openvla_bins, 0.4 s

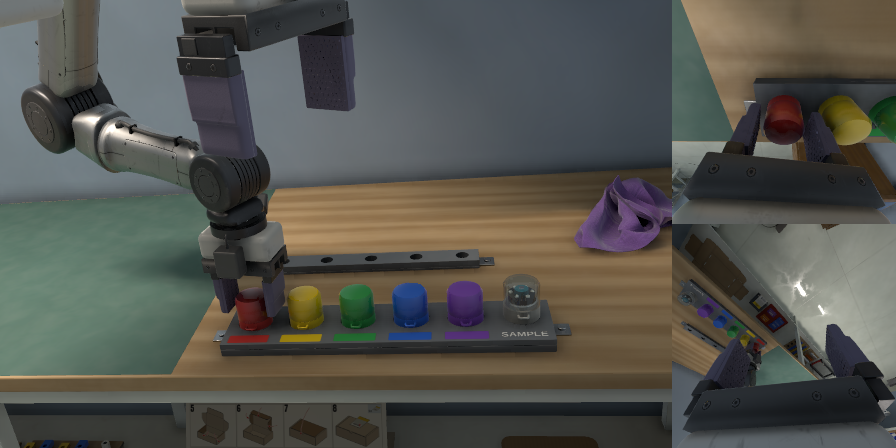R -35 -73 464, 11 91 41, -58 39 -71, 94. L -109 99 918, 11 91 41, 94 3 -33, 54. Base. Camera 500, -11 -91 -41

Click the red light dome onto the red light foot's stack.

128 128 128 128 128 128 255 125 104 120 128 128 128 147 128 128 128
